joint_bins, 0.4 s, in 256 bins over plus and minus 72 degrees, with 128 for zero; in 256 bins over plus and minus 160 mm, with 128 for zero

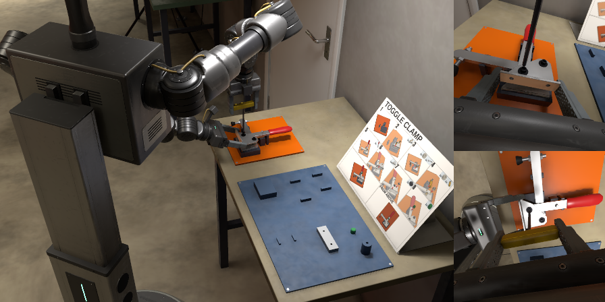R joints 101 22 -127 94 -57 8 -64, 549 -217 1043, 0 0 -100, 70 -72 0, 79. L joints 28 -5 -69 67 4 -21 -153, 528 -210 923, 58 -70 -40, -77 -64 0, 85. Torso joints 911. Camera -900 -823 2086, 71 33 -62, 41 -91 -2

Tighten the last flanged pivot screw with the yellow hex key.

127 128 128 127 128 127 47 139 128 128 128 127 128 129 128 185 131
